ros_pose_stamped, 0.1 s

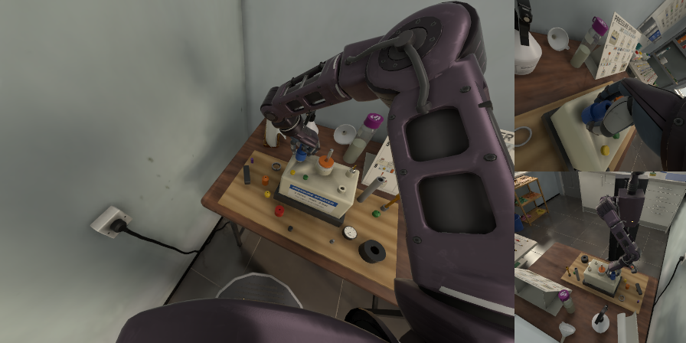R 529 -86 192, 0 0 -100, 13 -99 0, 32, tips 13 17 104, 20 61 106, 5 62 106, -8 34 48, -18 34 43. Base. Camera 125 8 611, 59 7 -80, 12 -99 0
pose: {position: {x: 0.5289, y: -0.0856, z: 0.1916}, orientation: {x: 0.998, y: 0.063, z: 0.000, w: 0.002}}
gripper: {position: 0.0322}
thumb: {thumb_x: 0.0133, thumb_y: 0.0168, thumb_z: 0.1044}
index: {index_x: 0.0205, index_y: 0.0610, index_z: 0.1056}
middle: {middle_x: 0.0054, middle_y: 0.0621, middle_z: 0.1055}
ring: {ring_x: -0.0081, ring_y: 0.0340, ring_z: 0.0479}
little: {little_x: -0.0181, little_y: 0.0344, little_z: 0.0434}
base: {forward: 0.0000, left: 0.0000, turn_left: 0.000}

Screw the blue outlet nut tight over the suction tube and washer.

pose: {position: {x: 0.5291, y: -0.0864, z: 0.1919}, orientation: {x: 0.984, y: 0.180, z: -0.001, w: 0.001}}
gripper: {position: 0.0362}
thumb: {thumb_x: 0.0133, thumb_y: 0.0144, thumb_z: 0.1045}
index: {index_x: 0.0205, index_y: 0.0640, index_z: 0.1056}
middle: {middle_x: 0.0054, middle_y: 0.0639, middle_z: 0.1056}
ring: {ring_x: -0.0081, ring_y: 0.0340, ring_z: 0.0489}
little: {little_x: -0.0181, little_y: 0.0344, little_z: 0.0444}
